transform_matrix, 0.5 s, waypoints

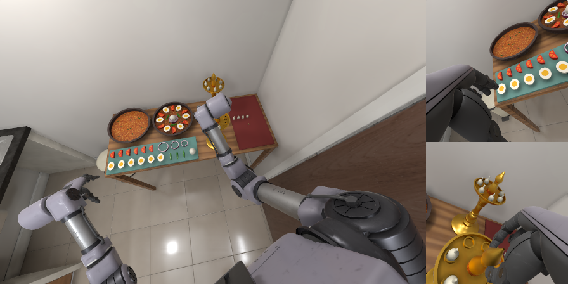R 561 -312 1143, 1 -2 -100, 70 -72 2, 15, tips 13 26 124, 22 66 125, 5 45 63, -12 43 55, -28 40 51. L 583 361 1063, -7 -3 -100, -99 11 7, 96, tips 15 12 123, 26 -105 124, 5 -106 125, -16 -106 122, -40 -102 103. Base. Camera 210 -34 1744, 35 -24 -90, -57 -82 0
right matrix: 0.715 0.699 0.011 0.561 0.699 -0.715 -0.017 -0.312 -0.004 0.020 -1.000 1.143; gripper: 0.015; thumb: 0.013 0.026 0.124; index: 0.022 0.066 0.125; middle: 0.005 0.045 0.063; ring: -0.012 0.043 0.055; little: -0.028 0.040 0.051
left matrix: -0.112 -0.991 -0.070 0.583 -0.993 0.114 -0.032 0.361 0.039 0.066 -0.997 1.063; gripper: 0.096; thumb: 0.015 0.012 0.123; index: 0.026 -0.105 0.124; middle: 0.005 -0.106 0.125; ring: -0.016 -0.106 0.122; little: -0.040 -0.102 0.103
base: 0.000 0.000 0.000

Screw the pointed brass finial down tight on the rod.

right matrix: -0.331 0.943 0.024 0.565 0.944 0.331 0.012 -0.313 0.003 0.027 -1.000 1.144; gripper: 0.016; thumb: 0.014 0.025 0.124; index: 0.022 0.067 0.125; middle: 0.005 0.044 0.069; ring: -0.012 0.042 0.060; little: -0.027 0.038 0.056
left matrix: -0.112 -0.991 -0.069 0.583 -0.993 0.114 -0.031 0.361 0.039 0.065 -0.997 1.063
